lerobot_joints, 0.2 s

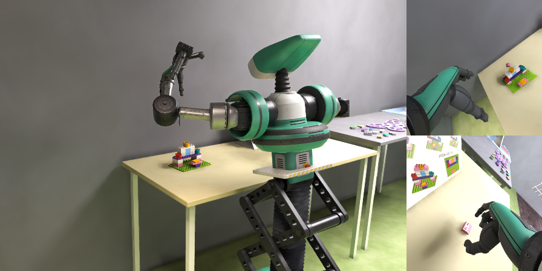R joints 60 76 -62 96 45 -91 108, 481 -526 819, 1 0 -100, 5 -100 0, 44, tips 15 7 120, 15 88 121, 6 44 74, -10 40 66, -21 39 60. L joints 98 60 -45 110 76 -106 41, 488 262 1164, 0 0 -100, -100 0 0, 96, tips 15 12 123, 21 -106 124, 4 -106 125, -13 -107 122, -28 -104 102. Torso joints 202. Base. Camera -1095 1210 1428, 79 -56 -25, -57 -82 2
{"right_j1.pos": 60.5, "right_j2.pos": 75.9, "right_j3.pos": -61.7, "right_j4.pos": 95.9, "right_j5.pos": 44.5, "right_j6.pos": -91.1, "right_j7.pos": 108.2, "right_grip.pos": 46, "right_thumb_x.pos": 14.9, "right_thumb_y.pos": 6.5, "right_thumb_z.pos": 119.8, "right_index_x.pos": 15.1, "right_index_y.pos": 87.6, "right_index_z.pos": 120.8, "right_middle_x.pos": 6.0, "right_middle_y.pos": 43.6, "right_middle_z.pos": 74.0, "right_ring_x.pos": -9.8, "right_ring_y.pos": 39.7, "right_ring_z.pos": 65.6, "right_little_x.pos": -21.5, "right_little_y.pos": 39.3, "right_little_z.pos": 59.9, "left_j1.pos": 98.1, "left_j2.pos": 59.9, "left_j3.pos": -44.7, "left_j4.pos": 110.2, "left_j5.pos": 75.7, "left_j6.pos": -105.6, "left_j7.pos": 40.6, "left_grip.pos": 100, "left_thumb_x.pos": 15.1, "left_thumb_y.pos": 12.0, "left_thumb_z.pos": 123.1, "left_index_x.pos": 21.1, "left_index_y.pos": -105.7, "left_index_z.pos": 124.2, "left_middle_x.pos": 4.0, "left_middle_y.pos": -106.2, "left_middle_z.pos": 125.3, "left_ring_x.pos": -12.5, "left_ring_y.pos": -106.9, "left_ring_z.pos": 121.5, "left_little_x.pos": -28.1, "left_little_y.pos": -104.4, "left_little_z.pos": 102.2, "t1.pos": 201.7, "forward.pos": 0.0, "left.pos": 0.0, "turn_left.pos": 0.0}

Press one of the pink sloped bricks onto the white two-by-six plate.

{"right_j1.pos": 58.7, "right_j2.pos": 75.8, "right_j3.pos": -62.2, "right_j4.pos": 93.5, "right_j5.pos": 44.4, "right_j6.pos": -89.4, "right_j7.pos": 110.2, "right_grip.pos": 46, "right_thumb_x.pos": 14.8, "right_thumb_y.pos": 6.3, "right_thumb_z.pos": 119.8, "right_index_x.pos": 15.2, "right_index_y.pos": 87.5, "right_index_z.pos": 120.9, "right_middle_x.pos": 6.0, "right_middle_y.pos": 43.5, "right_middle_z.pos": 73.4, "right_ring_x.pos": -9.8, "right_ring_y.pos": 39.7, "right_ring_z.pos": 65.6, "right_little_x.pos": -21.2, "right_little_y.pos": 39.3, "right_little_z.pos": 60.0, "left_j1.pos": 98.1, "left_j2.pos": 59.9, "left_j3.pos": -44.7, "left_j4.pos": 110.2, "left_j5.pos": 75.7, "left_j6.pos": -105.6, "left_j7.pos": 40.6, "left_grip.pos": 100, "left_thumb_x.pos": 15.1, "left_thumb_y.pos": 12.0, "left_thumb_z.pos": 123.1, "left_index_x.pos": 21.1, "left_index_y.pos": -105.7, "left_index_z.pos": 124.2, "left_middle_x.pos": 4.0, "left_middle_y.pos": -106.2, "left_middle_z.pos": 125.3, "left_ring_x.pos": -12.5, "left_ring_y.pos": -106.9, "left_ring_z.pos": 121.5, "left_little_x.pos": -28.1, "left_little_y.pos": -104.4, "left_little_z.pos": 102.2, "t1.pos": 201.6, "forward.pos": 0.1, "left.pos": -0.1, "turn_left.pos": 0.0}
